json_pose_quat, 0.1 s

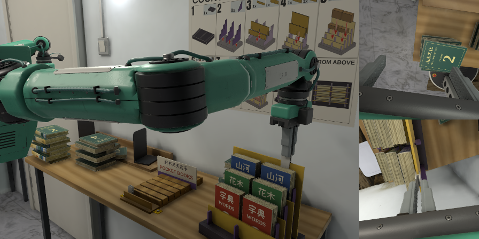R 532 -668 1035, 2 1 -100, 100 -8 1, 8. L 441 491 1095, 1 0 -100, 0 -100 0, 110. Base. Camera -147 -945 1283, 70 67 -24, 69 -73 -1
{"right": {"position": [0.532, -0.668, 1.035], "rotation": [0.001, 0.736, 0.677, 0.009], "gripper": 0.008}, "left": {"position": [0.441, 0.491, 1.095], "rotation": [0.001, 1.000, 0.000, 0.005], "gripper": 0.110}, "base": [0.000, 0.000, 0.000]}

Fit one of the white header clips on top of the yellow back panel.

{"right": {"position": [0.531, -0.668, 1.021], "rotation": [-0.002, 0.736, 0.677, 0.007], "gripper": 0.007}, "left": {"position": [0.442, 0.491, 1.096]}}
